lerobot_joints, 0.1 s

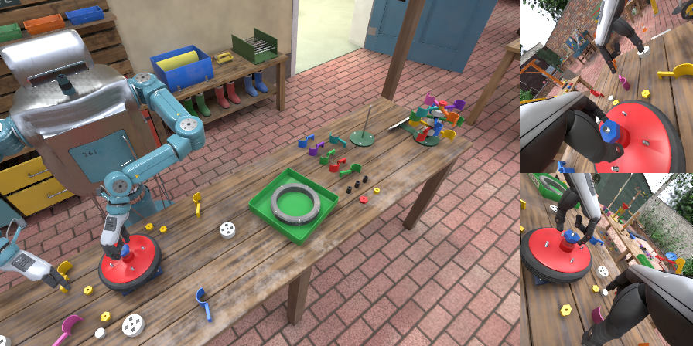R joints 81 69 -77 114 72 -53 17, 512 -271 152, -1 0 -100, 86 52 -1, 56, tips 15 -2 125, 16 94 127, 6 44 75. L joints 91 12 -90 94 56 -60 44, 515 -79 141, 0 0 -100, -71 70 0, 28, tips 16 -18 125, 15 -78 125, 6 -44 71. Torso joints 242. Base. Camera 1160 55 946, -59 37 -72, 57 82 -4
{"right_j1.pos": 80.8, "right_j2.pos": 69.1, "right_j3.pos": -76.5, "right_j4.pos": 114.5, "right_j5.pos": 71.5, "right_j6.pos": -52.8, "right_j7.pos": 17.0, "right_grip.pos": 59, "right_thumb_x.pos": 15.4, "right_thumb_y.pos": -2.3, "right_thumb_z.pos": 124.7, "right_index_x.pos": 15.6, "right_index_y.pos": 94.4, "right_index_z.pos": 127.0, "right_middle_x.pos": 6.2, "right_middle_y.pos": 43.8, "right_middle_z.pos": 74.6, "left_j1.pos": 91.1, "left_j2.pos": 12.1, "left_j3.pos": -90.4, "left_j4.pos": 93.8, "left_j5.pos": 55.5, "left_j6.pos": -60.0, "left_j7.pos": 44.4, "left_grip.pos": 29, "left_thumb_x.pos": 15.8, "left_thumb_y.pos": -17.9, "left_thumb_z.pos": 124.6, "left_index_x.pos": 15.1, "left_index_y.pos": -77.6, "left_index_z.pos": 125.5, "left_middle_x.pos": 6.2, "left_middle_y.pos": -44.3, "left_middle_z.pos": 71.1, "t1.pos": 241.6, "forward.pos": 0.0, "left.pos": 0.0, "turn_left.pos": 0.0}

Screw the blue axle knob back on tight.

{"right_j1.pos": 80.8, "right_j2.pos": 69.2, "right_j3.pos": -76.5, "right_j4.pos": 114.7, "right_j5.pos": 71.4, "right_j6.pos": -52.9, "right_j7.pos": 17.2, "right_grip.pos": 46, "right_thumb_x.pos": 15.4, "right_thumb_y.pos": 8.4, "right_thumb_z.pos": 124.1, "right_index_x.pos": 15.6, "right_index_y.pos": 90.1, "right_index_z.pos": 124.9, "right_middle_x.pos": 6.5, "right_middle_y.pos": 44.0, "right_middle_z.pos": 74.3, "left_j1.pos": 90.6, "left_j2.pos": 13.2, "left_j3.pos": -90.6, "left_j4.pos": 99.9, "left_j5.pos": 52.7, "left_j6.pos": -62.9, "left_j7.pos": 49.1, "left_grip.pos": 29, "left_thumb_x.pos": 15.8, "left_thumb_y.pos": -18.5, "left_thumb_z.pos": 124.5, "left_index_x.pos": 15.4, "left_index_y.pos": -75.1, "left_index_z.pos": 125.3, "left_middle_x.pos": 6.1, "left_middle_y.pos": -43.4, "left_middle_z.pos": 73.7, "t1.pos": 241.6, "forward.pos": 0.0, "left.pos": 0.2, "turn_left.pos": 0.0}
